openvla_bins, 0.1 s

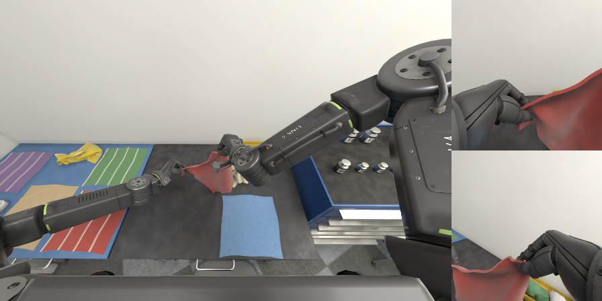R -15 -1 526, -36 30 88, -5 -95 31, 0, tips 13 30 105, 22 40 105, 5 39 105, -9 36 47, -18 35 43. L -166 80 640, 66 24 71, 21 85 -48, 0, tips 12 -33 106, 20 -43 106, 4 -42 106, -8 -36 47, -18 -35 43. Base. Head 0 50. Camera 1527, 0 -64 -77

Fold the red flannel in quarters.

128 128 128 128 128 128 0 128 128 128 128 128 128 128 128 128 128 128 128 128 128 128 128 128 128 128 128 128 1 128 128 128 128 128 128 128 128 128 128 128 128 128 128 128 128 128 128 128 128
